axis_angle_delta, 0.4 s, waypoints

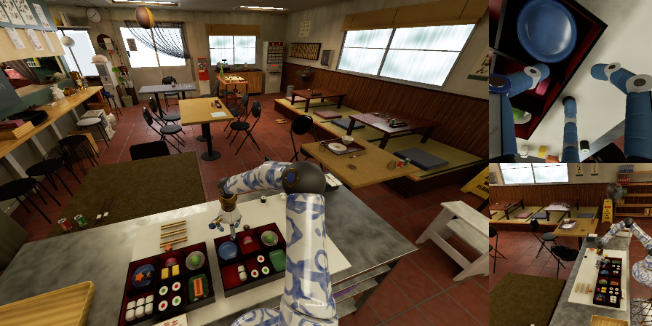R 538 13 898, 0 0 -100, 100 -2 0, 57, tips 0 -37 146, 31 18 146, -31 18 146. Base. Camera 24 122 1598, 79 -27 -55, -32 -95 0

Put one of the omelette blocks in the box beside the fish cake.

position: 0.2 0.1 -2.6; gripper: 6.0; thumb: 0.0 -0.1 0.0; index: 0.1 0.1 0.0; middle: -0.1 0.1 0.0
base: 0.0 0.0 0.0
